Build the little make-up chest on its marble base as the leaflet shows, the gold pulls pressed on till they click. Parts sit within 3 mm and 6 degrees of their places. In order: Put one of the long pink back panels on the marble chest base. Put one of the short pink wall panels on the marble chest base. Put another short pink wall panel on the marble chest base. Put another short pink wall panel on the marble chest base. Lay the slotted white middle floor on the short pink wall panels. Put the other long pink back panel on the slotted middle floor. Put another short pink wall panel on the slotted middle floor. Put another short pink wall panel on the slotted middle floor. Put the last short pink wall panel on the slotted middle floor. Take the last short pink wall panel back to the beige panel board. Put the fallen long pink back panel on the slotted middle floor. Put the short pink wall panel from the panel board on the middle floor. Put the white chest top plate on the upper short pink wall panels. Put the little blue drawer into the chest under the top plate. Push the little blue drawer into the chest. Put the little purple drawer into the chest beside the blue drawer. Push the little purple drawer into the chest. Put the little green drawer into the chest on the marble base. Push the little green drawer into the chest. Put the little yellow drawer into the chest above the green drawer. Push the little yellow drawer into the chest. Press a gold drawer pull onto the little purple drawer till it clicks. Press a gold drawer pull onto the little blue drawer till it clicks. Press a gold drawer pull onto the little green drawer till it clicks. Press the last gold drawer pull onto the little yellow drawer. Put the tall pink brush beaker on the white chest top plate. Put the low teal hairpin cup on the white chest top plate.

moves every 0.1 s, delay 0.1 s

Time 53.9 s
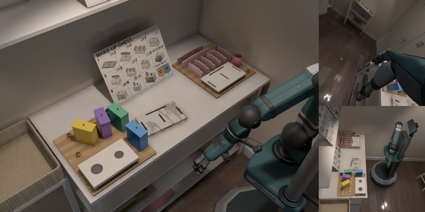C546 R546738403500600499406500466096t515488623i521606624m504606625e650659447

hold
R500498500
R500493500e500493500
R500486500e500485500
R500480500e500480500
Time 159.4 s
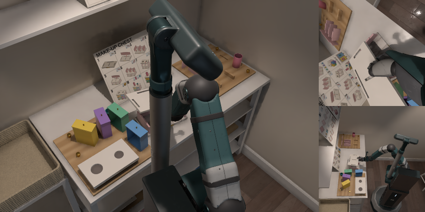C546 R499754507450507587529595509001t528566606i523587626m506577625e527651410

B472500499
B462500499
B463500499
B474500499
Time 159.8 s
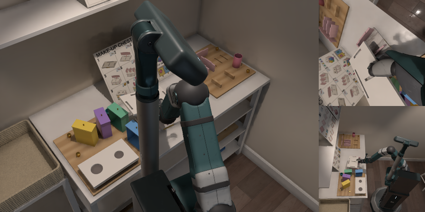C546 R489754502450507587529595509001t528566606i523587626m506577625e518651405

hold
hold
hold
hold
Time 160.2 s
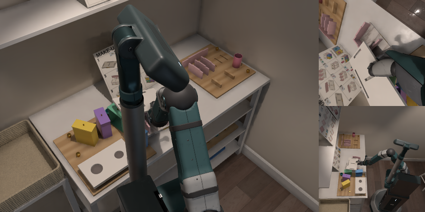C546 R484754499451507587529595509001t528566606i523587626m506577625e512651402

R506499501501500499500
R517500505502500497500
R529500508504501495500
R537502510506501493500
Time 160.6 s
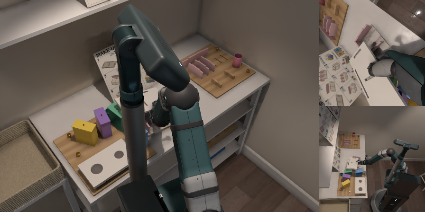C546 R488754500451507587532594510001t528566606i523587626m506577625e513651403

R539511510505501493500
R535521508504501494500
R525527505503501495500
R516528502502501497500
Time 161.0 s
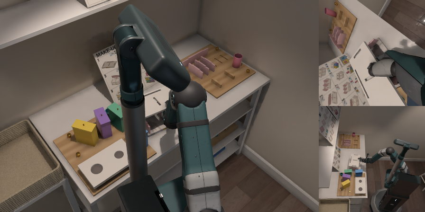C546 R503759504453506588542589516001t528566606i523587626m506577625e519655409

R508522500
R503513500
R501506499
R501501499
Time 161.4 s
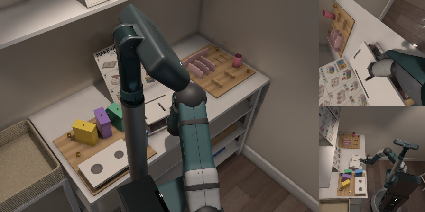C546 R507769505454506589545588517001t528566606i523587626m506577625e520663414

hold
R500499500
hold
R500502500500501501500
R500505500500501502500
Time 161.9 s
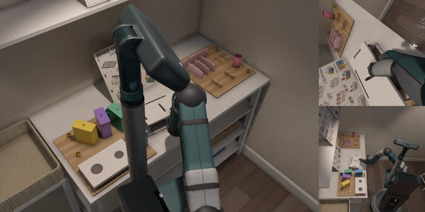C546 R508770505454506589545588517001t528566606i523587626m506577625e520663414

R500505500500501502500
R500505500
R500505500
R500505500
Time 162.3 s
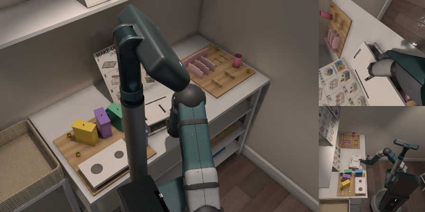C546 R508772505455505589543589516001t528566606i523587626m506577625e520665416

R500505499
R500505499
hold
hold
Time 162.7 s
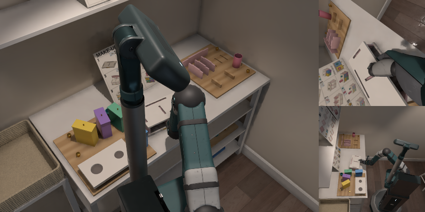C546 R508774505455505589543589516001t528566606i523586626m506577625e520667417

hold
Rt489479513i500508500m501512500
Rt490473514i500510499m501514500
Rt492474513i500512499m501514500
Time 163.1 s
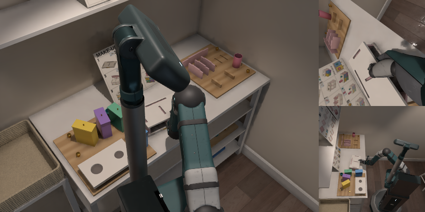C546 R508774505455505589543589516011t523559612i523590627m506581625e520667417

Rt502471509i500508499m499507500
Rt509471505i499502500m498499500
Rt510471503i499498500m498496500
Rt508482500i499497500
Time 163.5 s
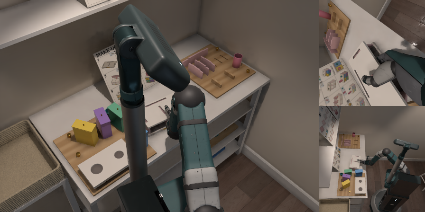C546 R508775505455505589543589516057t525522624i522599626m505590625e520667417

Rt506491499m499498500
hold
hold
R502502495t486504501i500495500m500494500
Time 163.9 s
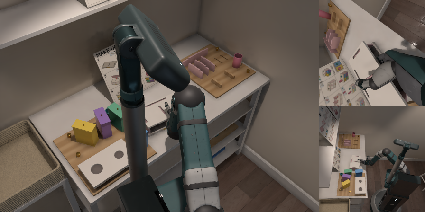C546 R508775505455505589543589516067t532509624i522596626m504587625e520667417

R506503488500501500500t483511501i500489500m500488500
R511502478t486511500i500489500m500488500
R515501470500502500500t494510500i500489500m500488500
R515500471500501498500t498509500i500489500m500488500
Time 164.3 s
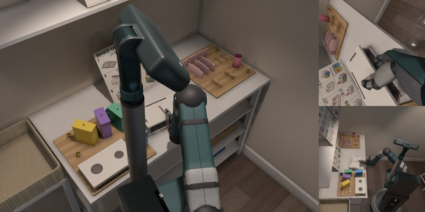C546 R511776498457505590543589516046t516519624i521585626m504576625e521666416

R514497477500499494500t500508500i500489500m500495500
R512493487499494488500t500503500i500488500m500495500
R511489496499490481500m500499500
R512486501498485475500t501508498i499495499m500495499
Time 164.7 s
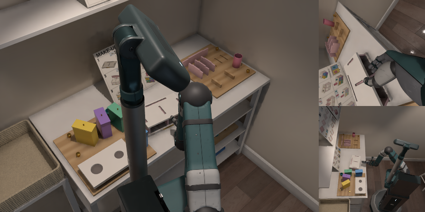C546 R517774490453512587554582518028t515526625i521571626m504567625e524661414

R513483503497482471500t500502500i500495500m500499500
R513483506496481471500t500508498i500494499m500497499
R514485509495480471500t499498500i500498500m500501500
R513487513495479471500
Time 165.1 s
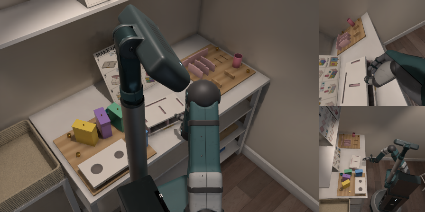C546 R522768491442539571577554533017t515532623i521564625m504564625e529654408

R512489518495478472500t500496501
R511492523495477473500
R512496528495477474500
R512499532495477475500
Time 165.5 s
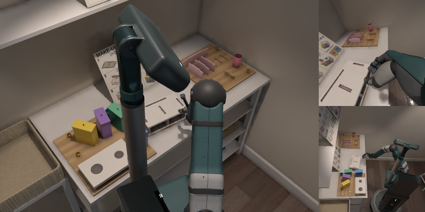C546 R527765499445569547579524557022t515528624i521565625m504565625e532651405

R511500534495477476500
R511501533495478478500
R511501531495479480500
R510501526496482484500
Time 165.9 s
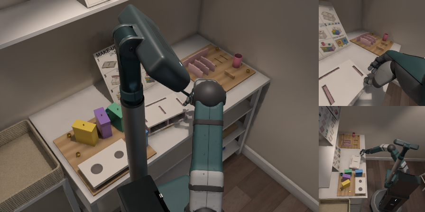C546 R532766513461589524560505580022t515528624i521565625m504565625e534658411

R508501520497486487500
R505500513499491492500
R503500508500494495500
R501500504
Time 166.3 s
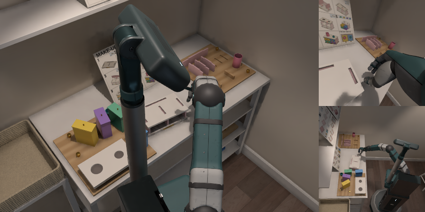C546 R536767520473595514544499590022t515528624i521565625m504565625e535664415

hold
R500499500500500500500
hold
hold
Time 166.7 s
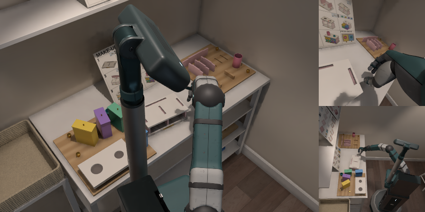C546 R536767521475596513542499591022t515528624i521565625m504565625e535665416

R499500500
B503500501
B509500504
B517500508
B523500512
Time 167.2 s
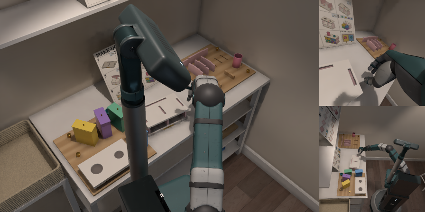C546 R536767522475596513542499591022t515528624i521565625m504565625e536665417

B529500515
B536501519
B542501522
B546501523
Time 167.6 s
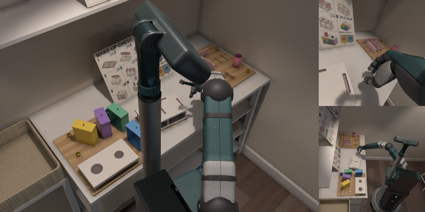C546 R539767528474596512538499593022t515528624i521565625m504565625e543665424

R500500500 B551501525
B556501528
B561502530
B564502532
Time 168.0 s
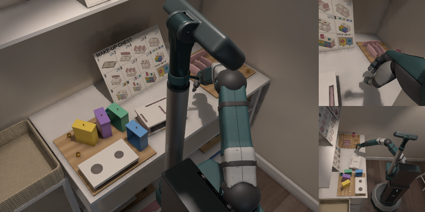C546 R544767540473596510530499595022t515528624i521565625m504565625e556665436

B566502532
B568502534
B570502535
B571502535
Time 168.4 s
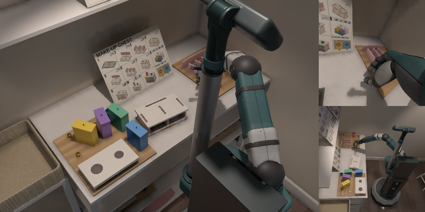C546 R548767556472596507520499598022t515528624i521565625m504565625e572665454

B571503536
R499500499 B571503536
B570502533
B568502532
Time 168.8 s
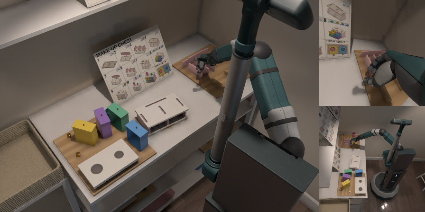C546 R551767574472596504509499600022t515528624i521565625m504565625e586665475

B567502534
B564502532
B560502530
B555502527
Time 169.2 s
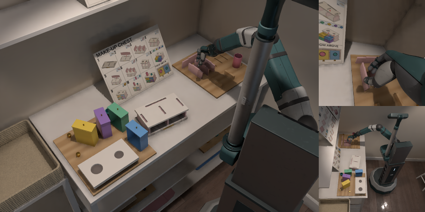C546 R553767591471596501499499600022t515528624i521565625m504565625e597665496

B551502525
B546501522
B541501519
R501499500 B536501517
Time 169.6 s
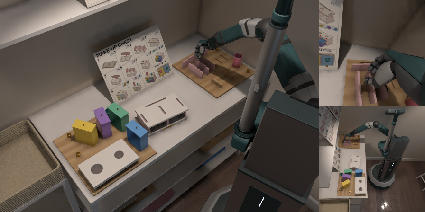C546 R552767604471596498491499600022t515528624i521565625m504565625e604665512

B530501515
B523501510
B515501506
B509501504
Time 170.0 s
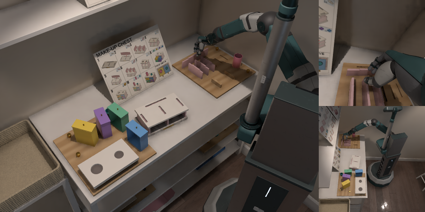C546 R552767612471596497486499599022t515528624i521565625m504565625e608665523

hold
R500500500
hold
hold
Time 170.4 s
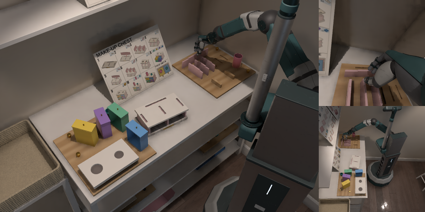C546 R552767613471596497486499599022t515528624i521565625m504565625e609665525

hold
R500501503500497497500 B500500500
R499502506500493494500
R498506512500487488500
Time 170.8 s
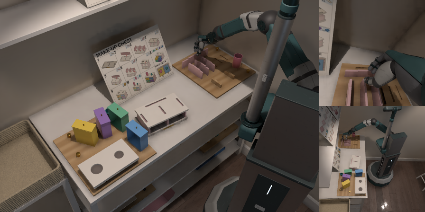C546 R552767614473596497484499599022t515528624i521565625m504565625e609666525

R497508517500482484500
R498510520500478482500
R498510521500477482500
R499509518499479485500
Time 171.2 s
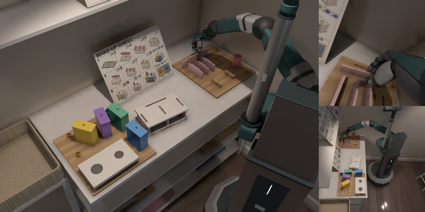C546 R552770621497600493460506591022t515528624i521565625m504565625e606677530

R499507514499483488500
R499504509500489493500
R500502505500494496500
R500501503500497498500
